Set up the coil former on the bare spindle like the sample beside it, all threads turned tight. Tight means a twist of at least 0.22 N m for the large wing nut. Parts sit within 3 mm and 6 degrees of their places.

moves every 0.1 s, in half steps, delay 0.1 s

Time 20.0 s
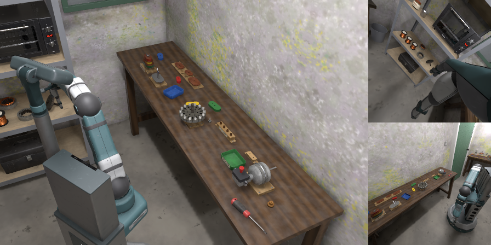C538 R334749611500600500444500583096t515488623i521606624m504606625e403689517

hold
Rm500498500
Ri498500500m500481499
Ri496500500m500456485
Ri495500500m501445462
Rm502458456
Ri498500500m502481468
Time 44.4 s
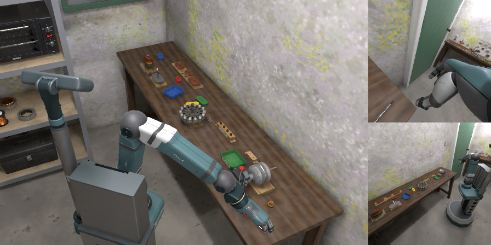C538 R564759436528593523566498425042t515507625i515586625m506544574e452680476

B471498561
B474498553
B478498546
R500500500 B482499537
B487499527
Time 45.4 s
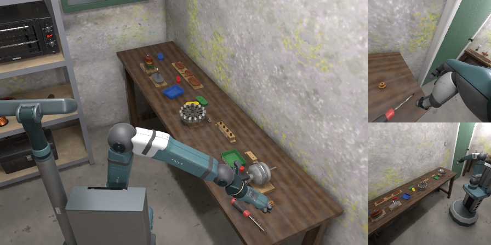C538 R564759453521593530584498446042t515507625i515586625m506544574e445680461

B523499511
B529500515
B536500519
R500500500 B541500520
B547501521
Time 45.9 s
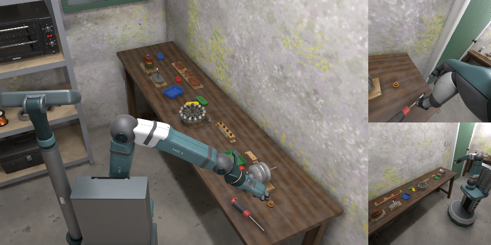C538 R564759469520593530586498448042t515507625i515586625m506544574e445680474

B552501524
B557501524
R500500503 B561502524
B565502526
B569502526
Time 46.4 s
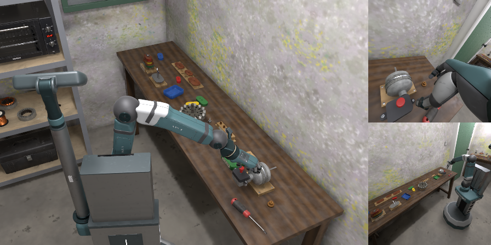C538 R563759506518593531589498454042t515507625i515586625m506544574e444680503

B571503526
B573503527
B574503526
B575503524
B576503525
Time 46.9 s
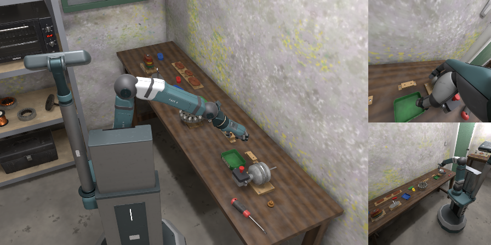C538 R556759556515593533593498463042t515507625i515586625m506544574e438680541

B575502523
B573502522
B571502523
B569502523
B566502521
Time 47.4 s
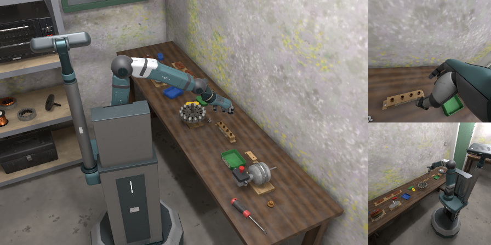C538 R545759605512593534596498472042t515507625i515586625m506544574e428680580

B562502519
B558502518
B554502516
B549501514
R500500497 B544501512
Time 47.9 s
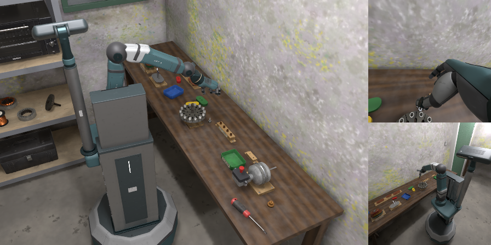C538 R532759646509593535598498479042t515507625i515586625m506544574e418680611

B537501512
B531501510
B524501507
B518501505
B511501503
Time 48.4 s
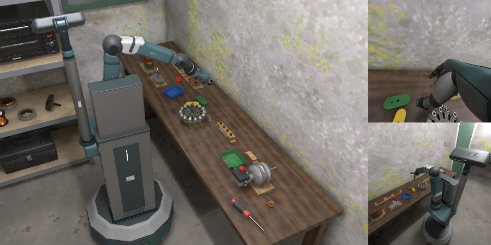C538 R523759668508593535599498483042t515507625i515586625m506544574e411680629

hold
hold
hold
hold
hold
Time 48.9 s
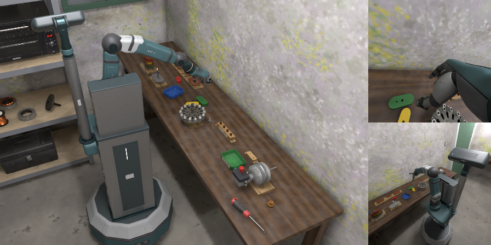C538 R522759671508593535599498483042t515507625i515586625m506544574e410680632

hold
hold
hold
R485524516505502507500 B500500500
R472550534509506514500
